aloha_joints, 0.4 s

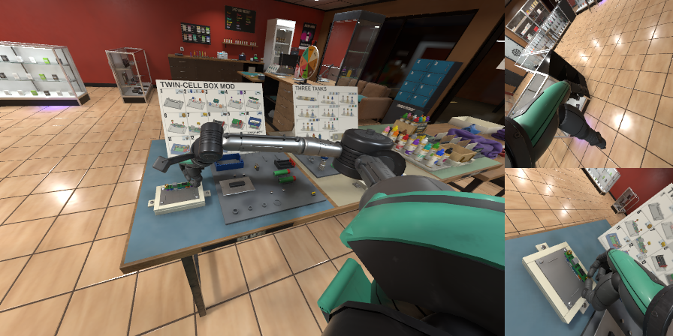R joints 89 62 -83 118 51 -69 58, 535 -195 35, 5 -3 -100, 100 7 5, 0, tips 18 36 105, 19 56 108, 7 43 71, -10 41 63, -21 39 57. L joints 109 67 -60 106 69 -112 58, 477 359 298, 0 0 -100, -85 -53 0, 96, tips 15 12 123, 21 -106 124, 4 -106 125, -13 -107 122, -28 -104 102. Torso joints 231. Base. Head -40 30. Camera 131 -59 397, 58 -56 -59, -64 -76 9
[1.906, 1.178, -1.048, 1.849, 1.197, -1.955, 1.005, 1.00, 0.015, 0.012, 0.123, 0.021, -0.106, 0.124, 0.004, -0.106, 0.125, -0.013, -0.107, 0.122, -0.028, -0.104, 0.102, 1.545, 1.078, -1.453, 2.054, 0.897, -1.199, 1.007, 0.00, 0.018, 0.036, 0.105, 0.019, 0.056, 0.108, 0.007, 0.043, 0.071, -0.010, 0.041, 0.063, -0.021, 0.039, 0.057, 0.231, 0.000, 0.000, 0.000, -0.704, 0.522]

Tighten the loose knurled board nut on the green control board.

[1.908, 1.176, -1.047, 1.848, 1.198, -1.958, 1.005, 1.00, 0.015, 0.012, 0.123, 0.021, -0.106, 0.124, 0.004, -0.106, 0.125, -0.013, -0.107, 0.122, -0.028, -0.104, 0.102, 1.564, 1.007, -1.474, 2.057, 0.820, -1.389, 1.276, 0.00, 0.021, 0.057, 0.093, 0.024, 0.036, 0.093, 0.007, 0.044, 0.066, -0.010, 0.041, 0.060, -0.021, 0.039, 0.054, 0.230, 0.000, 0.000, 0.000, -0.703, 0.523]
